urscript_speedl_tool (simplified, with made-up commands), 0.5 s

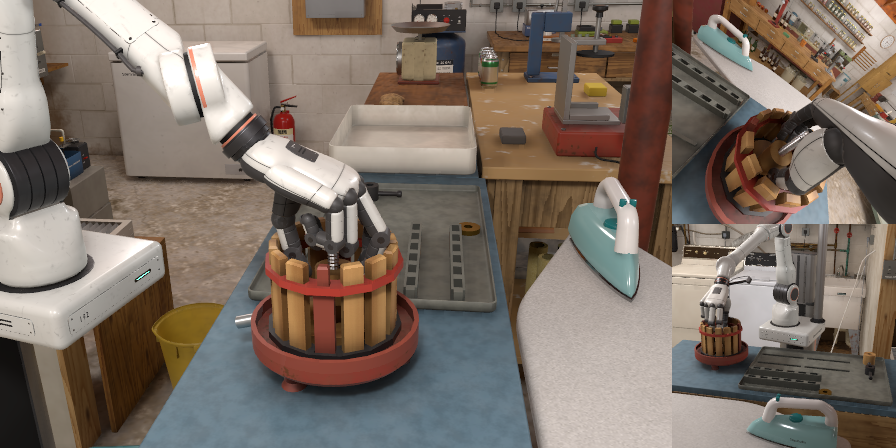R -14 394 819, 9 100 0, 98 -9 -15, 55, tips 21 28 177, 34 106 178, 9 102 177, -14 57 92, -30 56 81. Base. Camera 538, -1 38 93, 100 2 0

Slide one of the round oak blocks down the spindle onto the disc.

speedl(in_tool([0.001, 0.004, -0.054, 0.00, 0.00, 0.00]), a=5)
rq_move(136)
set_thumb([0.002, -0.002, 0.000])
set_index([0.000, 0.000, 0.000])
set_middle([0.001, 0.008, 0.002])
set_ring([0.000, 0.000, 0.003])
set_little([0.000, -0.001, 0.005])
set_base([0.000, 0.000, 0.000])
